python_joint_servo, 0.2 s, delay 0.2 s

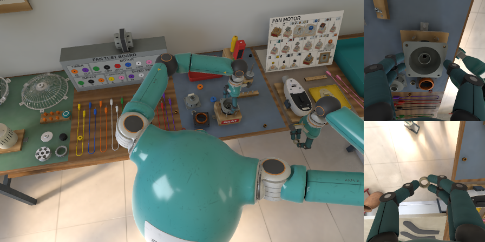R joints 85 110 -62 134 108 -83 17, 318 -345 201, 0 0 -100, 87 49 0, 16, tips 0 -19 145, 12 14 146, -12 14 146. L joints 102 28 -76 82 -87 87 -75, 472 -38 111, -4 -1 -100, -87 -50 4, 77, tips 0 48 146, 12 -46 147, -12 -46 146. Torso joints 454. Base. Camera -253 -65 1068, 49 19 -85, 35 -94 -1
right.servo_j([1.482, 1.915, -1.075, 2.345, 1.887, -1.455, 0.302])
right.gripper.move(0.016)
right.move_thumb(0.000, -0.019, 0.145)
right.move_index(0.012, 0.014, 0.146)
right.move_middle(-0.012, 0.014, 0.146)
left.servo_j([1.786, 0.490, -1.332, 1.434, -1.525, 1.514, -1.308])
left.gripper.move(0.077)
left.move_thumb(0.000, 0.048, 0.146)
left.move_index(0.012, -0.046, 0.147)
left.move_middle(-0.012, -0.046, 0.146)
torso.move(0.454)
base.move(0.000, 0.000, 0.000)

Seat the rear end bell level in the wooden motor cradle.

right.gripper.move(0.001)
right.move_thumb(0.000, -0.016, 0.144)
right.move_index(0.012, 0.013, 0.145)
right.move_middle(-0.012, 0.011, 0.145)
left.servo_j([1.776, 0.491, -1.333, 1.432, -1.530, 1.503, -1.314])
left.gripper.move(0.062)
left.move_thumb(0.000, 0.034, 0.145)
left.move_index(0.012, -0.035, 0.146)
left.move_middle(-0.012, -0.034, 0.146)
